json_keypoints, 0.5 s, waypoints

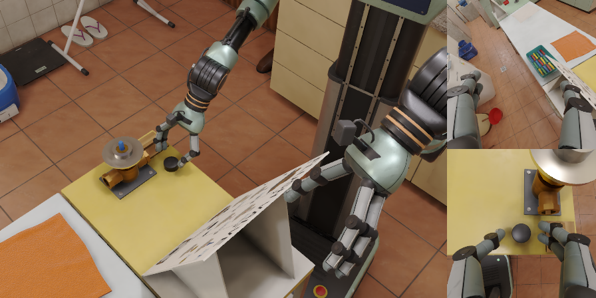R 341 -318 50, 50 -15 -85, -12 -99 11, 54, tips 0 -36 145, 12 35 147, -12 35 147. L 590 153 485, 70 -28 -66, -60 -72 -34, 126, tips 0 75 145, 12 -74 147, -12 -74 147. Base. Camera 938 245 1036, -53 -36 -77, -57 82 1
{"right": {"points": [281.3, -299.6, 152.8, 345.3, -281.6, 46.4, 336.2, -354.3, 54.1], "thumb": [0.0, -36.0, 145.4], "index": [11.5, 34.8, 146.6], "middle": [-11.5, 34.8, 146.7]}, "left": {"points": [506.6, 185.8, 563.8, 546.4, 100.0, 460.0, 634.5, 205.7, 509.2], "thumb": [0.0, 75.1, 145.4], "index": [11.5, -74.1, 146.5], "middle": [-11.5, -74.1, 146.5]}, "base": [0.0, 0.0, 0.000]}

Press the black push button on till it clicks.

{"right": {"points": [281.9, -299.6, 147.5, 345.6, -281.4, 40.7, 336.4, -354.6, 48.6], "thumb": [0.0, -35.6, 145.5], "index": [11.5, 34.8, 146.7], "middle": [-11.5, 33.8, 146.7]}, "left": {"points": [506.4, 186.0, 563.9, 546.1, 100.2, 460.0, 634.3, 205.8, 509.2]}, "base": [-0.3, 0.0, 0.000]}
